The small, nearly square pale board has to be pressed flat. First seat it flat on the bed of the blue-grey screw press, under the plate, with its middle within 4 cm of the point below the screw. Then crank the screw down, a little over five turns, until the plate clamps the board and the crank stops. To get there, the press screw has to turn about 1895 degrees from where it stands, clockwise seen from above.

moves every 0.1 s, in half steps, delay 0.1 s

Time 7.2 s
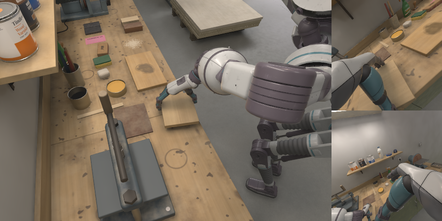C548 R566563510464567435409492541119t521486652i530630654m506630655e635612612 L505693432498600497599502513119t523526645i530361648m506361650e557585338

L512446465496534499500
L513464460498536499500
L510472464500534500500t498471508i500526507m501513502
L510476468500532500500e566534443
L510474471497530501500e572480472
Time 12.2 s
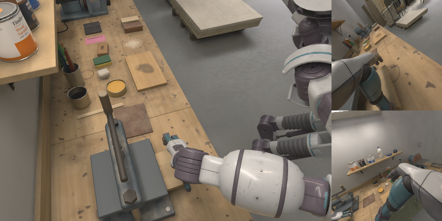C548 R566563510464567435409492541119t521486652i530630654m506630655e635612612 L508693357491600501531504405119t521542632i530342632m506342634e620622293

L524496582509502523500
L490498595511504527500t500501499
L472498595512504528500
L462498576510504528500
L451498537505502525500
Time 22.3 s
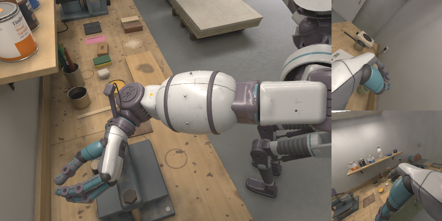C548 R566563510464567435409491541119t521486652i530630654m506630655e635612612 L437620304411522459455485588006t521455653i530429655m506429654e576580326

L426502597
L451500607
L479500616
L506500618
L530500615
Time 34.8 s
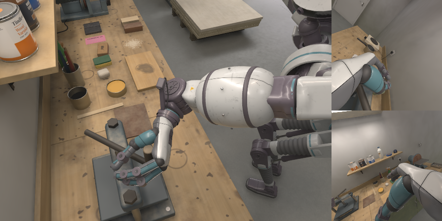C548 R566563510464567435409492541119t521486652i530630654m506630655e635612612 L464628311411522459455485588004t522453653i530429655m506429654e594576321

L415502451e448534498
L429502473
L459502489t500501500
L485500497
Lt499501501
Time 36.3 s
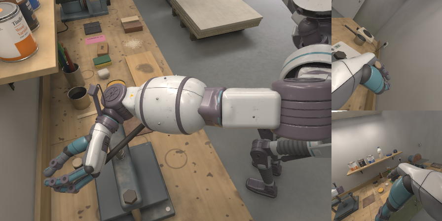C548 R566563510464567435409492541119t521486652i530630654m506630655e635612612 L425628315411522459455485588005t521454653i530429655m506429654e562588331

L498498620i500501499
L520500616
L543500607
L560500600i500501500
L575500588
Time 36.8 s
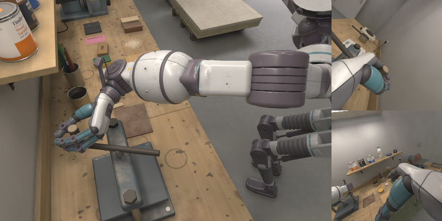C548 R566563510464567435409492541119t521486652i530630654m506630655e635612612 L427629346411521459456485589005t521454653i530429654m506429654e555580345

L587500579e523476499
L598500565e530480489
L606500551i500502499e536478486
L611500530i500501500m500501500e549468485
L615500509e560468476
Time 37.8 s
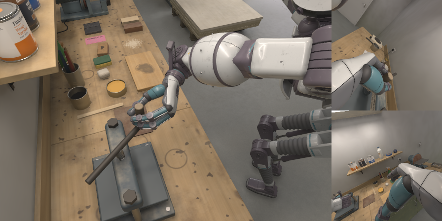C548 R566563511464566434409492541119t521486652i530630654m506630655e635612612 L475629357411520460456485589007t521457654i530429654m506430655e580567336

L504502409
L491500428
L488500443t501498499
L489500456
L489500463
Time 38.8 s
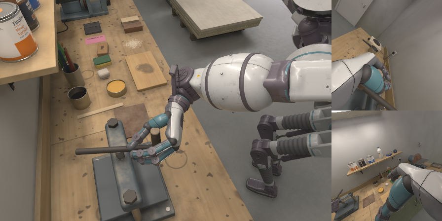C548 R566563511464566435409492541119t521486652i530630654m506630655e635612612 L476629331412521458455486588006t521455653i530429654m506429655e594569326

hold
L497502505t501500500i500498501m500498500e499506494
L496496519t501505500i500495501m500495500e497504498
L499472523t500510500i500492500m500492500e508492503
L503442521t500512500i500490500m500490500e522480510
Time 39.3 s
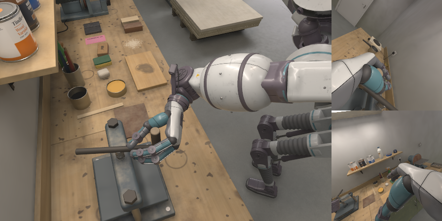C548 R566563510464567435409492541119t521486652i530630654m506630655e635612612 L475629332412521458455485588012t522457653i530426655m506425655e594569327

L509418516t500511500i500489500m500489500e538472512
L519416515t500511500i500489500m500489500e545472512
L546432524t500511500i500489500m500489500e555472508
L574450536t500511500i500489500m500489500
L593462544t500511500i500489500m500489500
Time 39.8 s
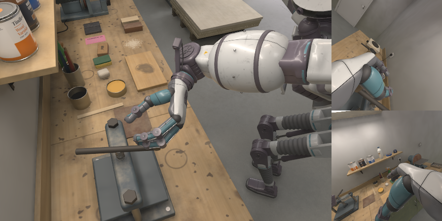C548 R566563510464567435409492541119t521486652i530630654m506630655e635612612 L480612337411522459455485588043t522474653i530410655m506410655e603563329

L598466548t500511500i500489500m500490500e565498486
L594470547t500511500i500489500m500490500e552520470
L582478539t500511500i500489500m500489500e545516477
L560484529t500511500i500490500m500489500e535500495
L541488521t500511500i500490500m500489500
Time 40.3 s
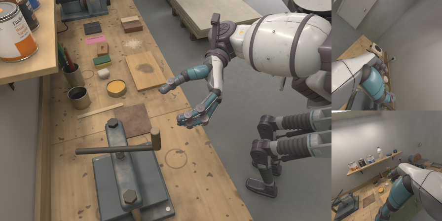C548 R566563510464567435409492541119t521486652i530630654m506630655e635612612 L506603349411521459456485588082t521492653i530390655m506391655e620562326

L521494515t500511500i500490500m500489500
Lt500510500i500491500m500491500
hold
Lt500502500
hold
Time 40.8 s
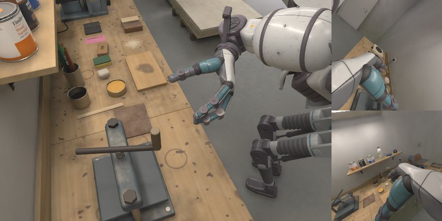C548 R566563510464567435409492541119t521486652i530630654m506630655e635612612 L509602351411521459455485588111t521508653i530376655m506377655e622561326

hold
hold
hold
L499500502
hold
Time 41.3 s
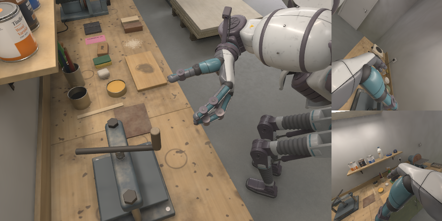C548 R566563510464567435409492541119t521486652i530630654m506630655e635612612 L509602351411521459455485588110t521507653i530376655m506377655e622561326

hold
hold
hold
hold
hold
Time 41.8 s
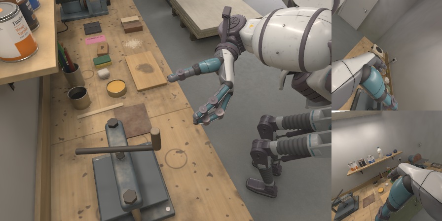C548 R566563510464567435409492541119t521486652i530630654m506630655e635612612 L509602351411521459455485588110t521507653i530376655m506377655e622561327

hold
hold
hold
hold
hold
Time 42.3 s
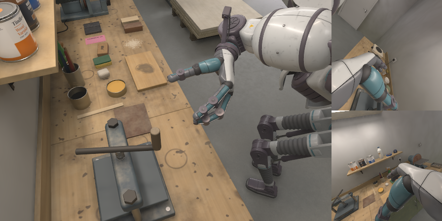C548 R566563510464567435409492541119t521486652i530630654m506630655e635612612 L509602351411521459455485588110t521507653i530376655m506377655e622561327

hold
hold
hold
hold
hold
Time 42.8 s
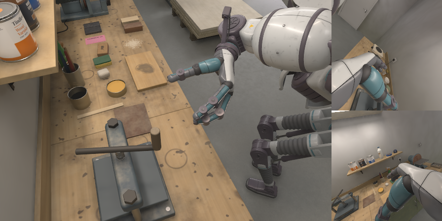C548 R566563510464567435409492541119t521486652i530630654m506630655e635612612 L509602351411521459455485588110t521507653i530376655m506377655e622561327

done
